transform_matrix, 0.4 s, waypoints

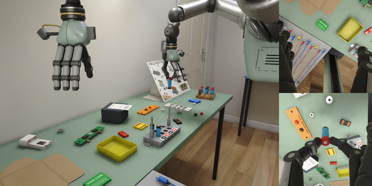R 473 -210 225, 1 -1 -100, -92 39 -1, 13, tips 0 -16 145, 23 82 143, 0 14 146, -23 82 143. L 521 400 325, 0 0 -100, 35 -94 0, 126, tips 0 76 145, 23 -74 147, 0 -74 147, -23 -74 147. Base. Camera 129 783 428, 46 -85 -27, -88 -47 -1
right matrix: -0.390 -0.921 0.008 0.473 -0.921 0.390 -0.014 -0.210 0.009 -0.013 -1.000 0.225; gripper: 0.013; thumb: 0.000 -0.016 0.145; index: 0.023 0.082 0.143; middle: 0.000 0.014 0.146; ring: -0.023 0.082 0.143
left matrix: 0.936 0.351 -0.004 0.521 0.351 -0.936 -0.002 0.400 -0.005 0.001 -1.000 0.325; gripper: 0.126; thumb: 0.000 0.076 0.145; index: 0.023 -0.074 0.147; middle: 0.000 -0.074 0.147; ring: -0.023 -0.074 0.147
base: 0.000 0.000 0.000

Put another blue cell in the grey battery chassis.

right matrix: -0.262 -0.965 0.009 0.443 -0.965 0.262 -0.005 -0.066 0.002 -0.010 -1.000 0.233; gripper: 0.000; thumb: 0.000 -0.004 0.140; index: 0.023 0.082 0.144; middle: 0.000 -0.004 0.139; ring: -0.023 0.082 0.144
